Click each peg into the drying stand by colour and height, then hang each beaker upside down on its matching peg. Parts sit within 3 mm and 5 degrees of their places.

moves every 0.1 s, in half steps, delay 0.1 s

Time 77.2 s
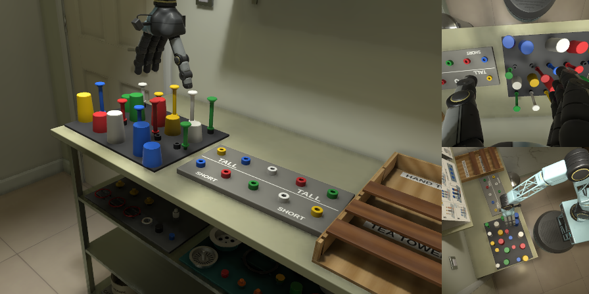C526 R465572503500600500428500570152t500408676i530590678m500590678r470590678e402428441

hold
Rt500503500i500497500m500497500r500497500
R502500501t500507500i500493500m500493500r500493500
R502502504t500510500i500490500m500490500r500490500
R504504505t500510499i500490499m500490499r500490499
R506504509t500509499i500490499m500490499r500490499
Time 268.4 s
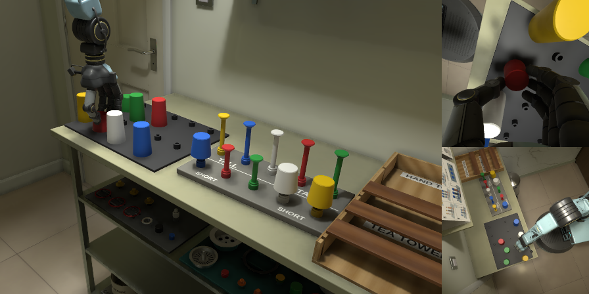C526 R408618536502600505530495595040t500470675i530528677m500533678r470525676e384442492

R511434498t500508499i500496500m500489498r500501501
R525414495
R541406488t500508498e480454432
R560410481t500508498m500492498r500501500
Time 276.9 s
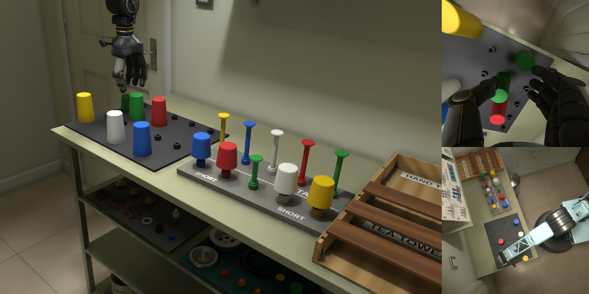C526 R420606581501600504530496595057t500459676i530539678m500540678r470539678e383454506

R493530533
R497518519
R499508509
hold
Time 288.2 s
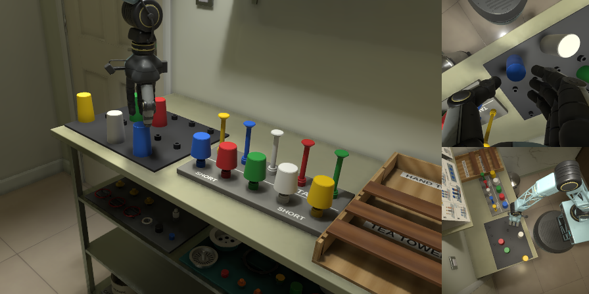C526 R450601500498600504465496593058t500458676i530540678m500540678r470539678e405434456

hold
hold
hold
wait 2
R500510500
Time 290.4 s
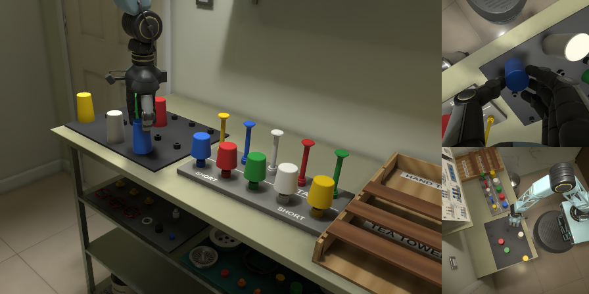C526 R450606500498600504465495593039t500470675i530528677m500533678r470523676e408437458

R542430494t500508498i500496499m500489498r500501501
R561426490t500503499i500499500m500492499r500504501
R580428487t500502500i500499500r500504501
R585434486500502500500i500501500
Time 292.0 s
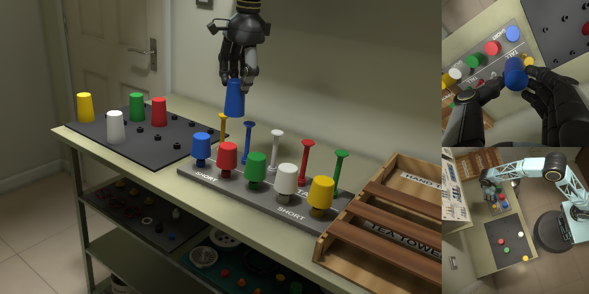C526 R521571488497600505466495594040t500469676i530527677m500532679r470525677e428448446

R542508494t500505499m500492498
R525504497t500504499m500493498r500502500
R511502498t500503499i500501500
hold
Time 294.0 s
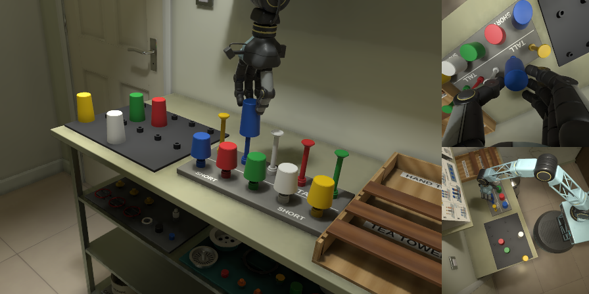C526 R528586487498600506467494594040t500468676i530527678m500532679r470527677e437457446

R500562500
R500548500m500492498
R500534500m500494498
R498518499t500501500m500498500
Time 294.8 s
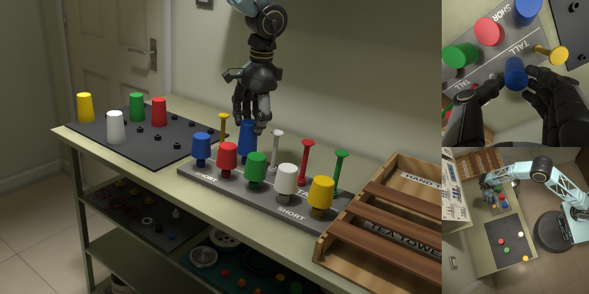C526 R528598487499600506467494594043t500467676i530529678m500534679r470528677e441462447

Rt500496500i500504500m500503500r500504500
Rt500493499i500507500m500506499r500508500
Rt500492499i500509500m500506499r500510500
Rt500495500
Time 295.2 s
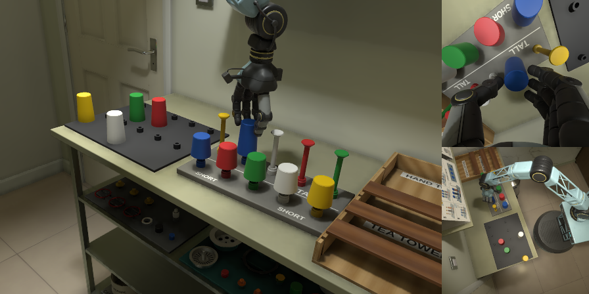C526 R528599487499600506467494594054t500461676i530535678m500538678r470535677e441463447

Rm500501500r500504501
R500496500
R500488500
R499474502
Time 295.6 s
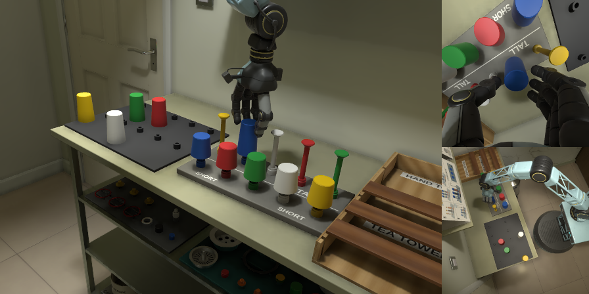C526 R528598487499600506467494594057t500459676i530539678m500540678r470539678e441462447

R494456506
R483442515
R465440532
R446450551
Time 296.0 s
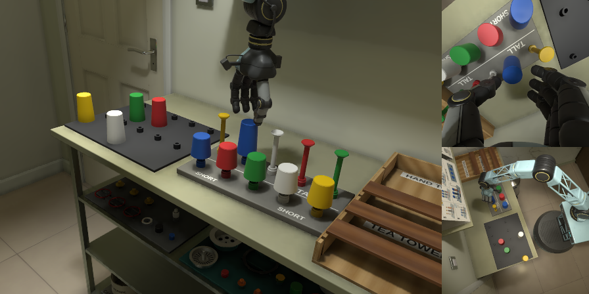C526 R525587490499600506467494594057t500458676i530539678m500539678r470539678e436456447

R430466567
R420484577
R415500581
R415512581499500502500
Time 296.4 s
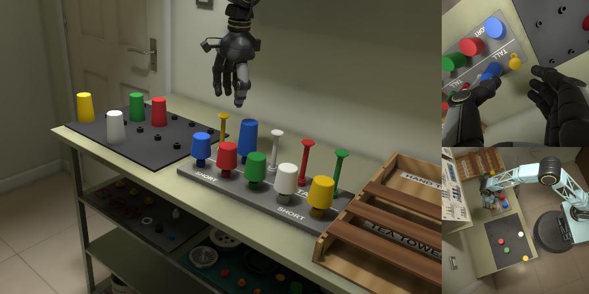C526 R509583505499600506467494594057t500458676i530539678m500539678r470539678e427449453

R415518581
R416522579
R417524577
R417526577e469498551
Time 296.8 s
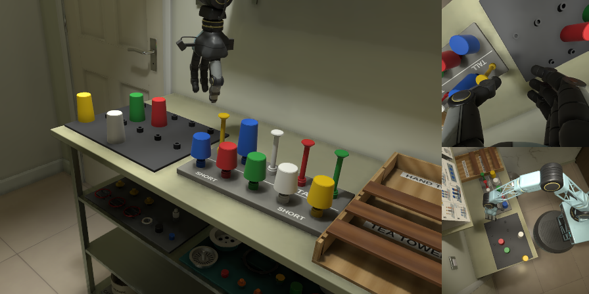C526 R492588521499600506467494594057t500458676i530539678m500539678r470539678e420447462

R417528577e470500554
R417528580e472504554
R417530577499500502500e475508550
R420532577e475510550
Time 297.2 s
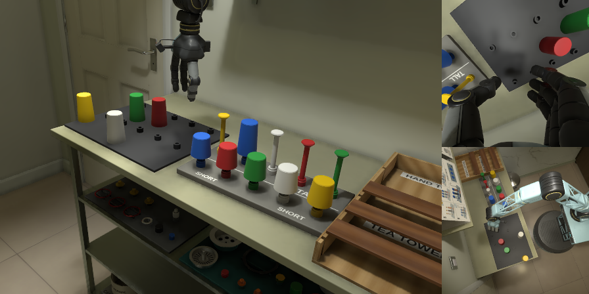C526 R475594537498600505467495594057t500458676i530539678m500539678r470539678e414447473

R420530577e475512550
R423528572500500500500e474510548
R434524562
R447518549
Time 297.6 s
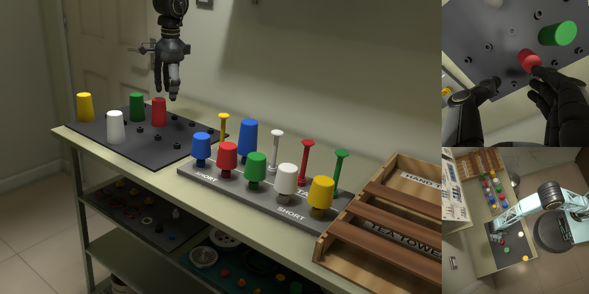C526 R459600552498600504467495594057t500458676i530539678m500540678r470539678e409450484

R465512532
R478506519
hold
R498500503
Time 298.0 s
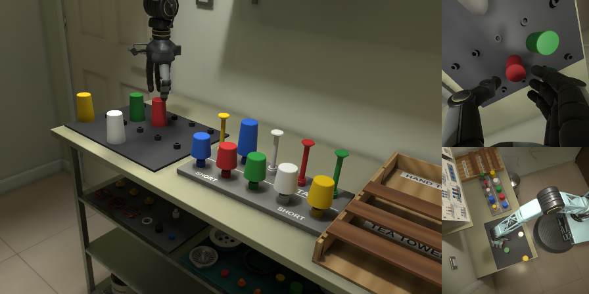C526 R454601557498600505467495594057t500458676i530539678m500540678r470539678e407451487

hold
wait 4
R500510500
R498522499
R498536499
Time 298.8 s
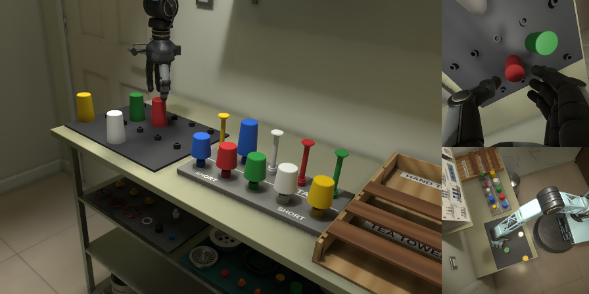C526 R454603557498600505467495594057t500458676i530539678m500540678r470539678e408452488

R500540500t500502500i500499501m500498500r500498500
R501532498t500505500i500495501m500495500r500494500
R500520500t500509500i500492500m500491500
R500506500t500505500i500494500m500495500r500494500
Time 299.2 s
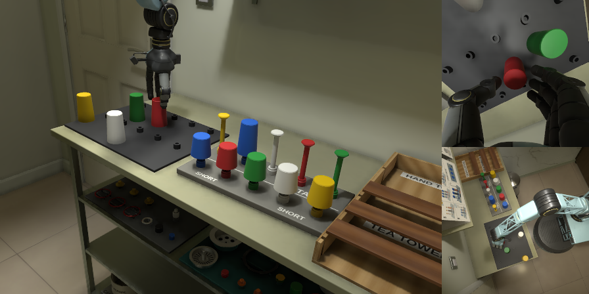C526 R454609557498600505467495594054t500460676i530538678m500538678r470537678e410455490

Rt500505500i500494500m500495500r500494500
Ri500499499m500499499r500498499
Rt500508498i500497499m500495499r500497499
Rt500513496i500495498m500492498r500495498
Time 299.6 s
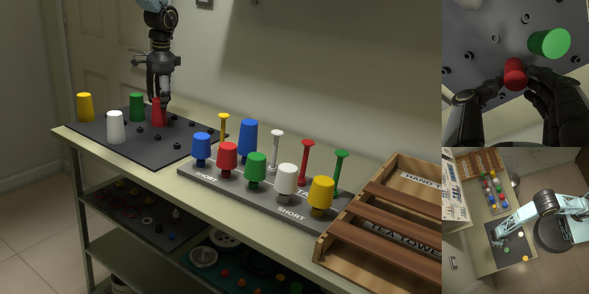C526 R454610557498600505467495594043t500466676i530531678m500533678r470530678e410455490

Rt500514496i500494499m500491498r500495499
Rt500514496i500493499m500488497r500494499
R500490500m500486497
R501476498
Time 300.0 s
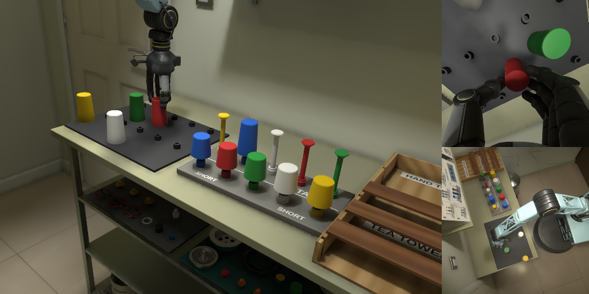C526 R454610557498600505467495594040t500470675i530528677m500534678r470525677e410455490

R509456489t500508498i500496499m500488498r500501500
R523440479t500506499i500497500m500489498
R542428465r500502501
R555424452t500506499m500490498
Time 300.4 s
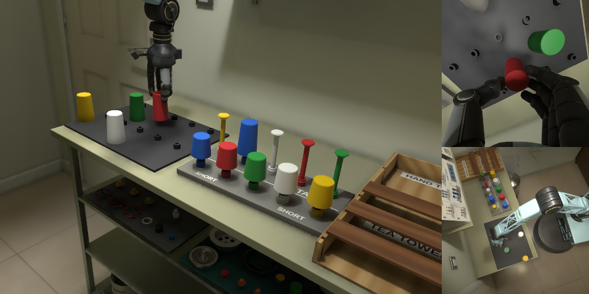C526 R456602555498600505467495594040t500469675i530528678m500533678r470524676e408451486

R566428442i500498499
R571436439m500491498r500501500
R576444435t500506498i500499499m500492498
R577448433
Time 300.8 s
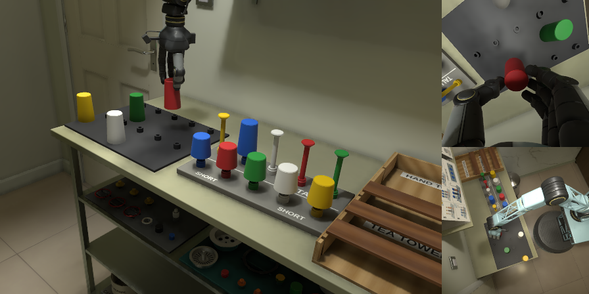C526 R468587544498600505467495594041t500468676i530528678m500533678r470526677e409444474

R579452432t500505499r500501500
R581458431t500506499
R582466429498502499500t500508498i500498500m500491498r500499500
R583470427
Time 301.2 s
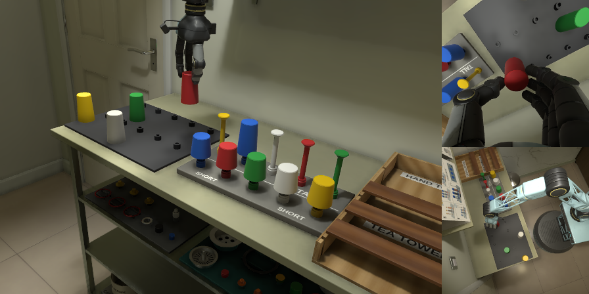C526 R487576528498600505467495594041t500468676i530528677m500533678r470527677e415442463

R583474427t500509498i500497500m500490498
R586478427r500499500
R584482426500502500500t500508498e531516475
R586484427t500507498m500491498
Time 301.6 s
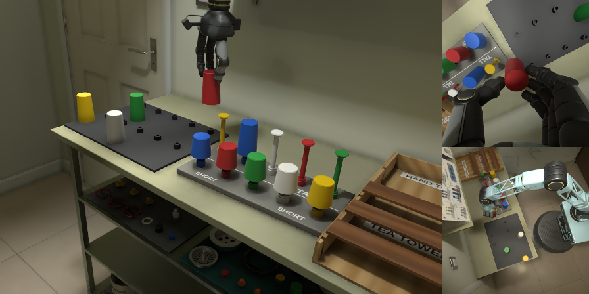C526 R504571513498600505467495594041t500468676i530528678m500533679r470525677e421445456

R586488427t500506498i500498499m500493498r500501500
R587490425t500505499m500493499
R587494425i500499499m500491498
R584496426t500504499m500492498r500501500
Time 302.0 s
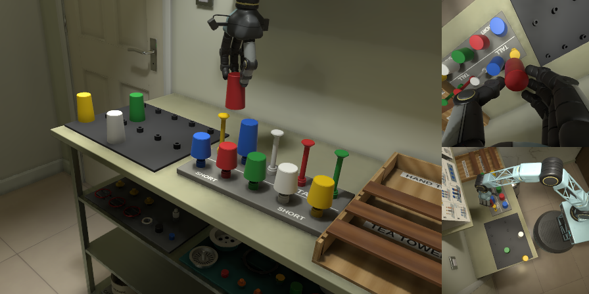C526 R522569498498600505468495595041t500468676i530528677m500533679r470526677e429450450

R585498424t500505499i500499500
R587500425500502500500
R587502425t500506498i500498500m500492498
R586504427t500507498m500491498r500499500
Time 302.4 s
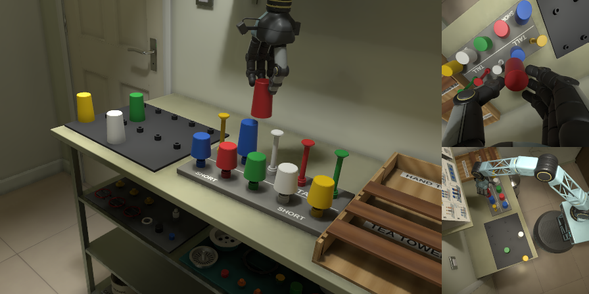C526 R540568482498600505469494595041t500468676i530528677m500533678r470527677e440460444

R583506427
R579510430t500508498
R568512439i500497499r500499500
R554512454t500509498m500490498
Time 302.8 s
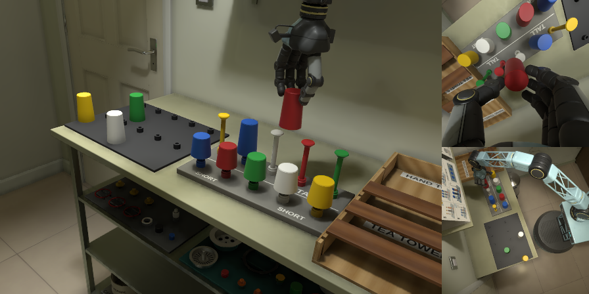C526 R556570467498600505469494595041t500468676i530528678m500533678r470526677e450472438

R537508469t500508498
R521506483
R510504492
Rt500507498m500491498
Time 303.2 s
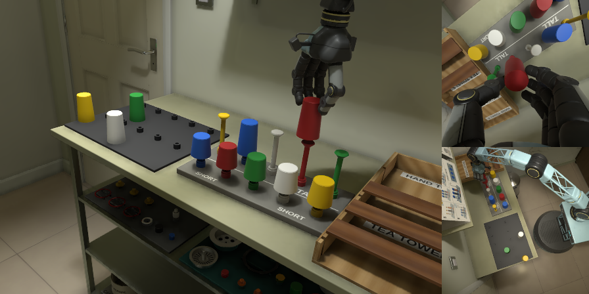C526 R563572461498600505469494595041t500468676i530527677m500532678r470525677e454478436

Ri500498500r500501500
hold
hold
hold
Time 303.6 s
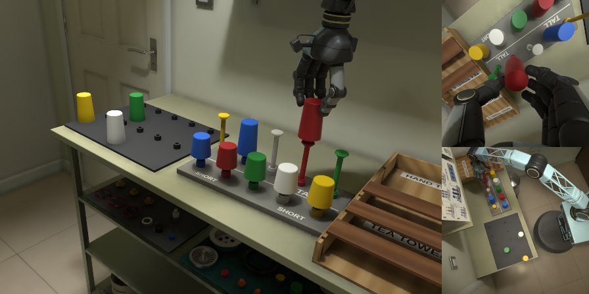C526 R563572461498600505469495595041t500468676i530528678m500533678r470526677e454478436

hold
R501508498
R503522495501500503500
R502542497502500504500
R503556499
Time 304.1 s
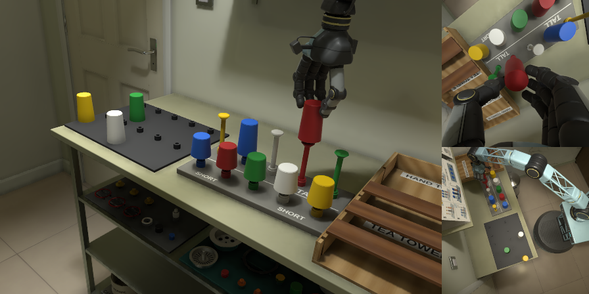C526 R564575461497600505469494595041t500468676i530528678m500533678r470526677e455481436

R500564500
R499564502
R500566500
R500560500
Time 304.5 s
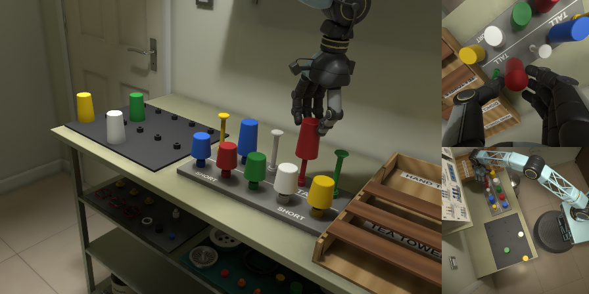C526 R564588461496600506469493595041t500468676i530528678m500533678r470526677e458486436

R497548501
R497532501t500505499m500493499
R500518500t500502500i500499500m500498500
R500512500t500499500i500501500m500501500
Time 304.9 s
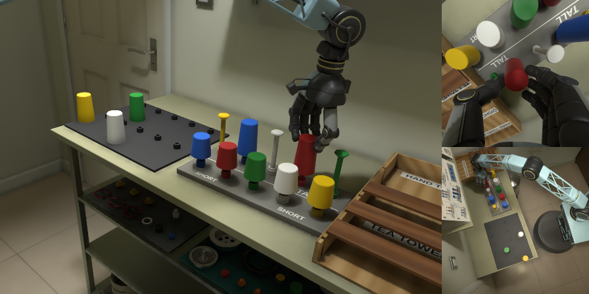C526 R564597461496600506469493595041t500468676i530528678m500533679r470526677e459490436

R500506500r500501500
Rt500499500i500501500m500501500r500502500
Rt500499500i500502500r500502500
Rt500497500i500504500m500503500r500504500
Rt500492499i500508500m500507499r500509500
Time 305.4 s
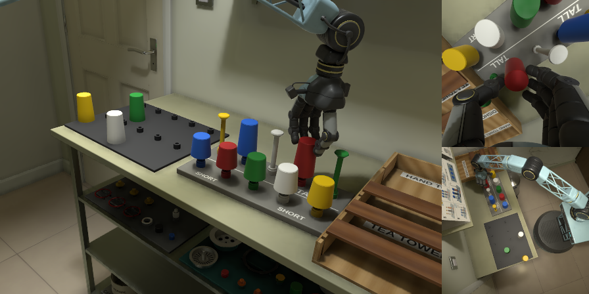C526 R564598461497600506469493595045t500466676i530529678m500535679r470528677e459490436

Rt500492499i500509500m500507499r500510500
Rt500494500m500504500r500508501
Rm500500501
R500496500m500499500
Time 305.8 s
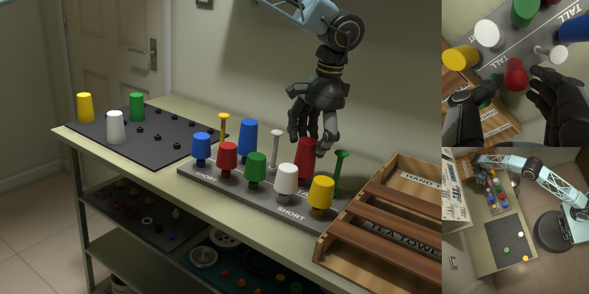C526 R564598461497600506469493595059t500459675i530538678m500541678r470538678e459490436

R500488500i500501500r500501500
R499474502
R493456503
R481444507
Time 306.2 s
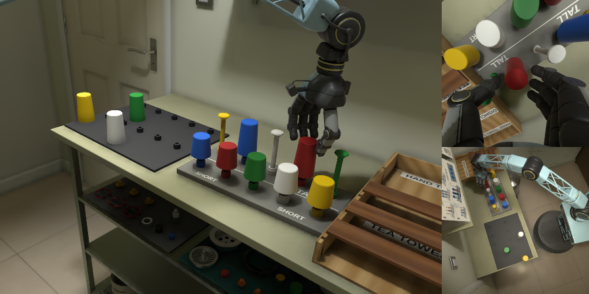C526 R564596461497600506469493595058t500458676i530539678m500540678r470539678e459489436

R458444518
R434452529
R411464538
R399476542e435406523
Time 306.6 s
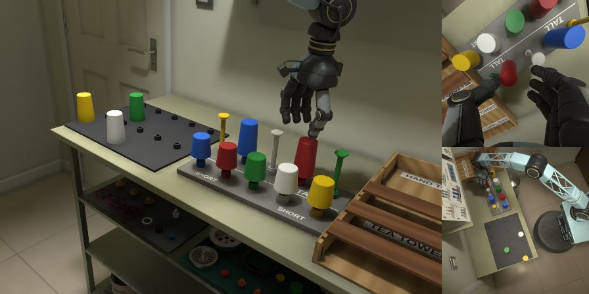C526 R554585465497600506469493595058t500458676i530539678m500540678r470539678e449471437

R392488545500500500500e434414524
R391496546
R391504546
R394508543
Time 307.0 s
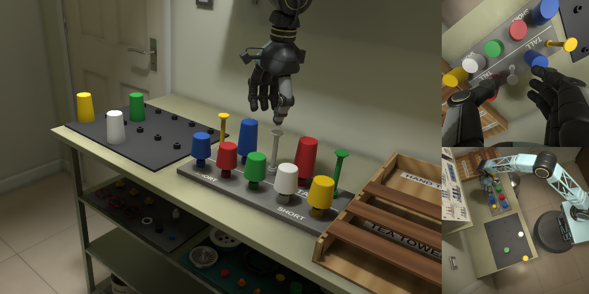C526 R535583473498600506469494595058t500458676i530539678m500540678r470539678e439458441

R394514546
R392518545499498502500
R392522545
R395524544
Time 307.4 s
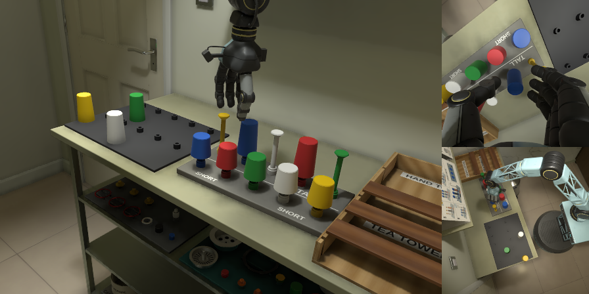C526 R510586484498600506468494595058t500458676i530539678m500540678r470539678e425445446

R395522544500500500500
R395520544
R392518545
R392518545
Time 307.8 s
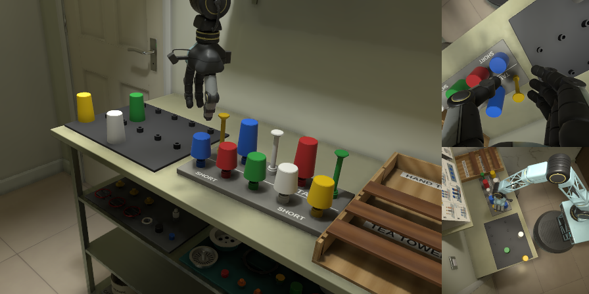C526 R491590492498600505469494595058t500458676i530539678m500540678r470539678e418440449

R394518543
R394516543
R394514546
R392514545499498502500
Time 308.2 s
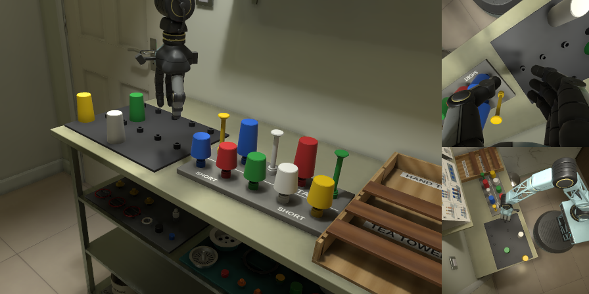C526 R466594502498600505469494595058t500458676i530539678m500540678r470539678e407435456

R392516545
R395516544
R396518543500500500500
R400518540
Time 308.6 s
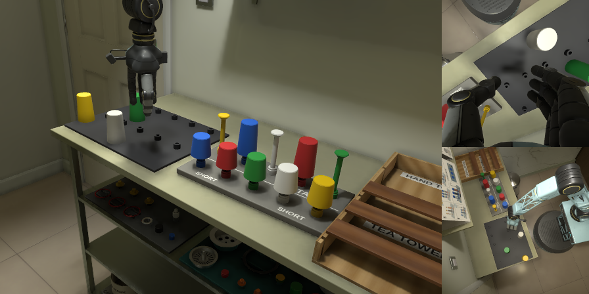C526 R444598511498600505468495595058t500458676i530539678m500540678r470539678e399432462

R415516536
R435514527
R456510517
R472506510
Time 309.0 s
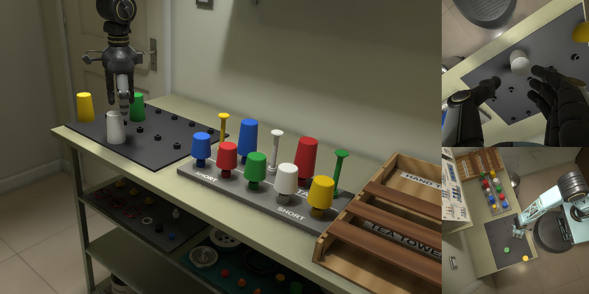C526 R428601518499600505468495595058t500458676i530539678m500540678r470539678e393432468

hold
hold
hold
R500500500
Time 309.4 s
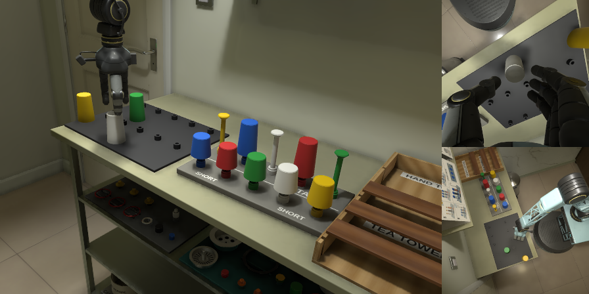C526 R425601519498600505468495595058t500458676i530539678m500540678r470539678e393432468

hold
hold
hold
R500510500
R499520502
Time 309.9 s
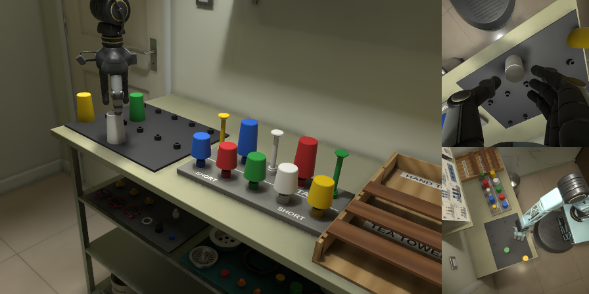C526 R425602519498600505468495595058t500458676i530539678m500540678r470539678e393432469

R499534502
R500540500t500502500i500498500m500498500r500498500
R501534498t500505500i500495500m500495500r500495500
R500520500t500508500i500492500m500491500r500491500
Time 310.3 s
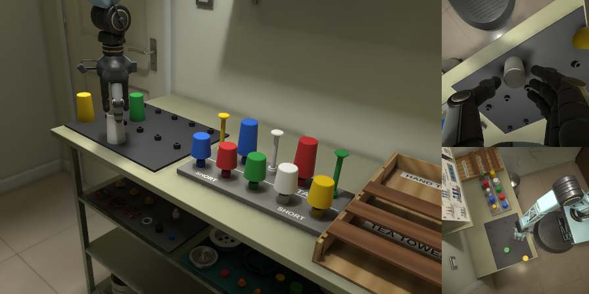C526 R425609519498600505468495595055t500459676i530538678m500538678r470537678e397436473

Rt500505500i500495500m500495500r500495500
Rt500505500i500495500m500495500r500495500
R500500500t500505500i500496500m500496500r500497500
Rt500503500i500499500m500498500r500498500
